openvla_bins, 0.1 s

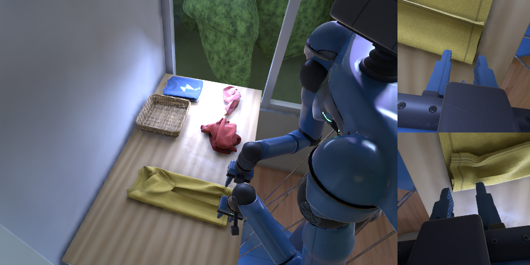R 141 219 1117, -22 67 71, -95 -32 0, 35. L 102 321 1026, -18 55 81, 95 32 -1, 35. Base. Camera 1036, 3 -66 -75

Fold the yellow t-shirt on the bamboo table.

129 134 134 127 132 125 95 127 135 134 125 131 123 95 128 128 128
